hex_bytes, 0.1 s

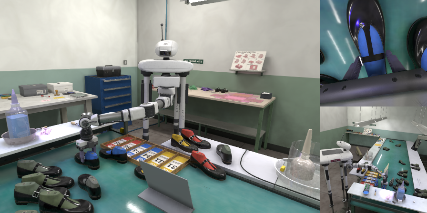R -409 585 1076, 0 100 0, 62 0 78, 63. Base. Camera 1326, 0 24 97, 100 -2 0

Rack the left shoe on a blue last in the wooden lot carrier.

8008007C180080080084D800800800
